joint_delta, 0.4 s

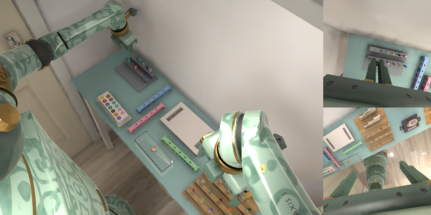R joints 113 31 -103 111 -104 98 -133, 398 -107 367, 0 0 -100, 0 -100 0, 110. L joints 23 46 -6 72 74 -96 34, 466 541 113, 21 4 -98, 23 -97 1, 7. Torso joints 439. Base. Camera 211 -182 932, 25 43 -87, 88 -48 1

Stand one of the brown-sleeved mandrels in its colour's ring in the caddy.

L295551555741536491635497
